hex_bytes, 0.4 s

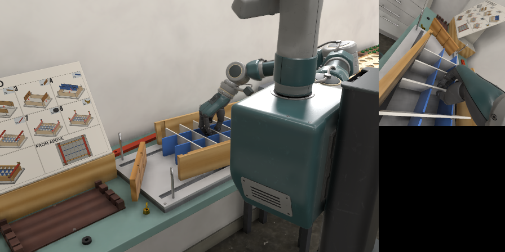R 63 601 1189, 0 100 1, -92 1 -38, 1, tips 14 37 124, 21 51 124, 5 55 125, -10 40 66, -22 39 60. Base. Camera 660, -1 43 90, 100 3 0

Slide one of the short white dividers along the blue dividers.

80580B7F6800800800FFF81083F7F48008008007F3810815800800800800800800800800800
